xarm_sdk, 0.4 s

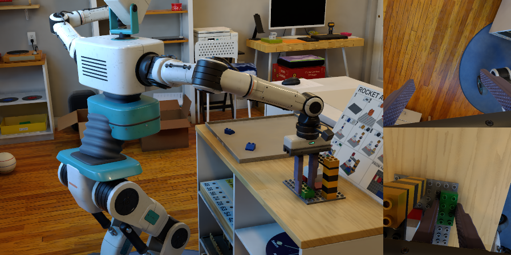R 211 -690 32, 0 0 -100, -89 45 0, 31. L 383 503 238, 0 0 -100, 0 -100 0, 128. Base. Camera -853 -1387 640, 63 71 -32, 74 -67 -3
right.set_servo_cartesian([210.9, -689.9, 32.1, -179.9, 0.3, -116.5])
right.set_gripper_position(203)
left.set_servo_cartesian([382.7, 503.2, 238.3, 180.0, 0.0, 0.2])
left.set_gripper_position(850)
base.move(0.0, 0.0, 0.0)

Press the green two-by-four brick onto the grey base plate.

right.set_servo_cartesian([211.0, -689.5, 24.3, -180.0, 0.3, -116.5])
right.set_gripper_position(0)
left.set_servo_cartesian([382.7, 503.3, 238.3, 180.0, 0.0, 0.2])
